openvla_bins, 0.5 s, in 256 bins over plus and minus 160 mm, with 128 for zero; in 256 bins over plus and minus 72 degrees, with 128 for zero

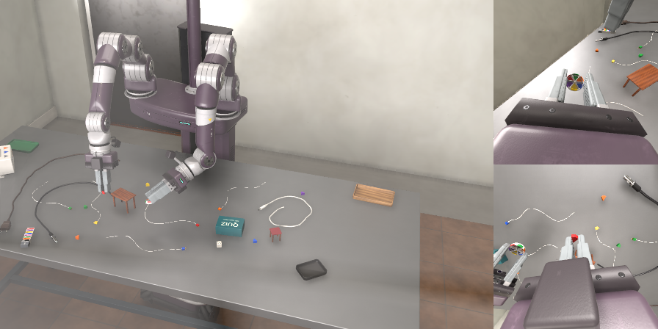R -475 77 1754, 1 95 30, -98 -4 17, 11. L -318 108 1755, -78 59 -21, -39 -19 90, 33. Base. Camera 1181, 2 -84 -53

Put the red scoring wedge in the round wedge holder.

191 135 108 122 84 107 23 128 128 128 128 128 128 64 128 128 128
